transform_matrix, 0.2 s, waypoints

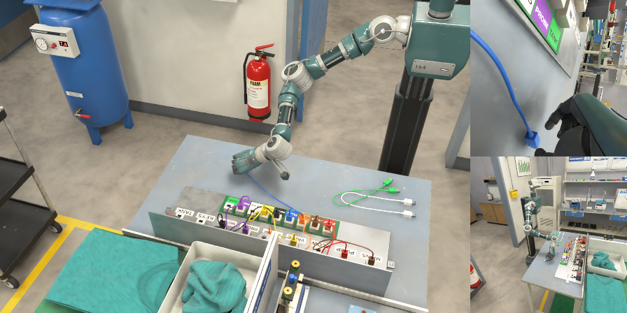R 438 -585 834, -58 -47 -66, 72 -67 -16, 16, tips 15 25 124, 16 70 125, 6 43 74, -10 41 66, -22 39 59. Base. Camera 1566 -163 2003, -68 -27 -68, -32 95 -5
matrix: 0.371 0.724 -0.582 0.438 0.574 -0.671 -0.469 -0.585 -0.730 -0.160 -0.665 0.834; gripper: 0.016; thumb: 0.015 0.025 0.124; index: 0.016 0.070 0.125; middle: 0.006 0.043 0.074; ring: -0.010 0.041 0.066; little: -0.022 0.039 0.059
base: 0.000 0.000 0.000

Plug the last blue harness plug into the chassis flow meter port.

matrix: 0.365 0.722 -0.587 0.436 0.578 -0.670 -0.465 -0.584 -0.730 -0.170 -0.662 0.822; gripper: 0.014; thumb: 0.015 0.029 0.123; index: 0.016 0.066 0.124; middle: 0.005 0.043 0.074; little: -0.021 0.039 0.059
